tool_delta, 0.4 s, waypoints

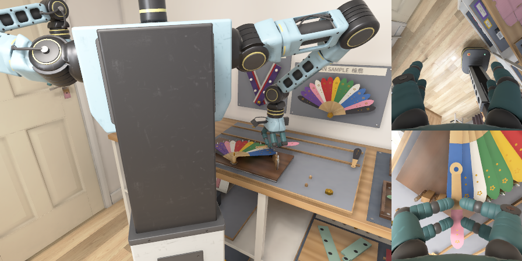R 280 462 867, 1 100 0, -12 0 99, 7, tips 19 -11 109, 19 11 109, -19 14 109, -19 -13 109. L -448 157 874, 0 100 0, 99 0 16, 112, tips 19 66 131, 19 -66 131, -19 -66 131, -19 66 131. Base. Camera 1322, -2 40 92, 100 5 0

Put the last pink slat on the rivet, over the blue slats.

R584490505500501526493t500501499i500496498m500496498r500505498 L500500500500500500500 B500500500
